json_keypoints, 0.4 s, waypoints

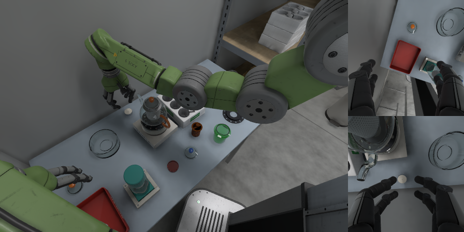R 610 -234 129, 0 0 -100, 50 86 0, 37, tips 18 -27 146, 18 26 146, -18 26 146, -18 -26 146. L 504 160 236, 0 0 -100, -13 -99 0, 126, tips 18 74 147, 18 -74 147, -18 -74 147, -18 74 147. Base. Camera 234 121 675, 21 -54 -81, -93 -38 1
{"right": {"points": [610.3, -234.4, 248.8, 595.4, -258.7, 128.9, 624.2, -209.4, 128.8], "thumb": [18.4, -26.9, 146.4], "index": [18.4, 26.2, 146.3], "middle": [-18.4, 26.2, 146.3], "ring": [-18.4, -26.2, 146.3]}, "left": {"points": [503.7, 159.9, 355.8, 494.2, 87.4, 235.8, 513.8, 232.2, 235.7], "thumb": [18.4, 74.0, 146.6], "index": [18.4, -74.1, 146.5], "middle": [-18.4, -74.1, 146.5], "ring": [-18.4, 74.1, 146.5]}, "base": [0.0, 0.0, 0.000]}

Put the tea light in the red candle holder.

{"right": {"points": [623.8, -261.4, 135.0, 609.4, -286.1, 15.0, 638.7, -236.6, 15.1], "thumb": [18.4, -27.1, 146.4], "index": [18.4, 26.5, 146.4], "middle": [-18.4, 26.5, 146.4], "ring": [-18.4, -26.6, 146.4]}, "left": {"points": [503.7, 160.2, 355.6, 494.1, 87.8, 235.7, 513.8, 232.5, 235.6]}}
